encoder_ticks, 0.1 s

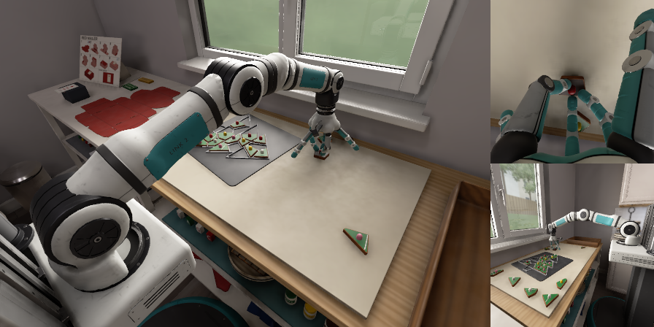R joints 5 68 45 -4 71 -49, 776 -79 41, -5 -6 -100, 70 71 -8, 20, tips 0 -17 147, 111 -36 131, 11 15 147, -11 15 147, -112 -36 130. Torso joints 624. Base. Camera 47 -381 613, 56 53 -63, 64 -76 -7
2107,2816,2555,2007,2851,1486,20,0,-17,147,111,-36,131,11,15,147,-11,15,147,-112,-36,130,624,0,0,2048

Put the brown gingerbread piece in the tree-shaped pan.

2107,2819,2555,2007,2848,1487,12,0,-12,147,113,-37,129,8,11,147,-9,13,147,-113,-37,129,624,0,0,2048
